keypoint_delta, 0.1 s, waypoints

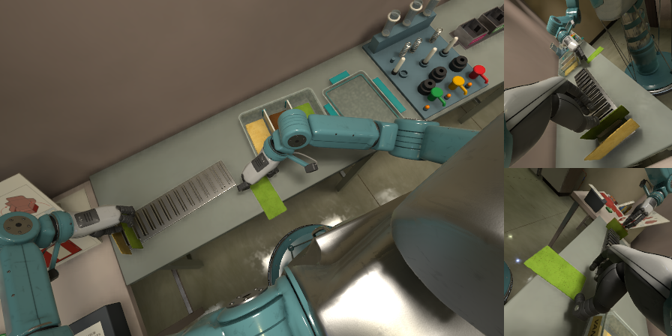R -20 760 226, 0 100 1, -88 1 -47, 36, tips 16 12 112, 15 82 113, 6 43 74. L -357 696 98, 2 100 1, -85 2 -53, 14, tips 15 -32 125, 21 -61 125, 4 -61 126. Base. Camera 786, -5 94 33, 100 5 0

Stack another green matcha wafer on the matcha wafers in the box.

R500499501500500498500500499t500501500i500500499m500500499 L497504500505500503497500498t500500500i500500500m500500500 B500500500
